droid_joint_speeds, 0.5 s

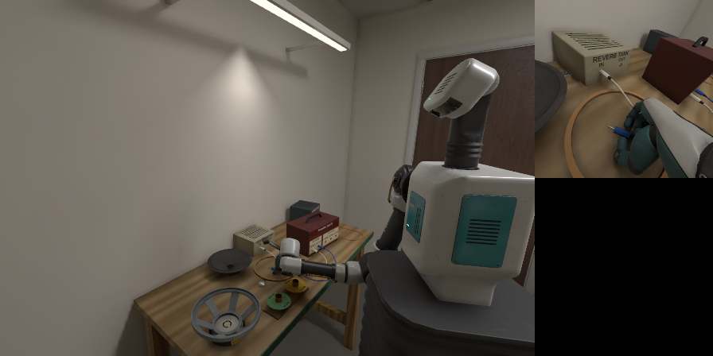R joints 9 2 83 -38 -79 106, 468 -357 -4, 36 -4 -93, -10 -99 0, 9, tips 17 30 106, 18 64 108, 6 43 74, -9 40 66, -21 39 60. Torso joints 439. Base. Camera 328 620 646, 17 -96 -22, -98 -18 0

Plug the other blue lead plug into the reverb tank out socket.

[0.00, 0.00, 0.00, 0.00, 0.00, 0.00, 1.00, 0.000, 0.003, -0.001, 0.002, -0.011, 0.000, 0.000, 0.000, 0.000, 0.000, 0.000, 0.000, 0.000, 0.000, 0.000, 0.000, 0.000, 0.000, 0.000]
